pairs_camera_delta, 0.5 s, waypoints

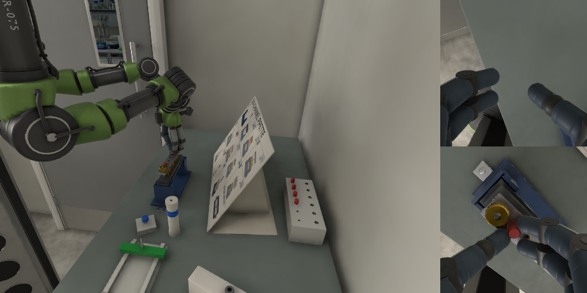R -158 6 830, 2 89 45, 67 32 -66, 5, tips 0 -12 145, 12 12 146, -12 10 146. L -204 -81 1012, -1 79 61, 85 33 -41, 26, tips 0 22 145, 12 -21 147, -12 -21 147. Base. Camera 533, 2 -88 -47

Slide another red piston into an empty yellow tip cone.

R: position x=+0 y=-2 z=-2 rotation rx=-0.1 ry=+0.0 rz=+0.0 grip=+7 thumb thumb_x=+0 thumb_y=-4 thumb_z=+0 index index_x=+0 index_y=+4 index_z=+0 middle middle_x=+0 middle_y=+4 middle_z=+0 | L: position x=+0 y=+0 z=+0 grip=-1 thumb thumb_x=+0 thumb_y=+0 thumb_z=+0 index index_x=+0 index_y=+0 index_z=+0 middle middle_x=+0 middle_y=-1 middle_z=+0 | base forward=+0 left=+0 turn_left=+0.0
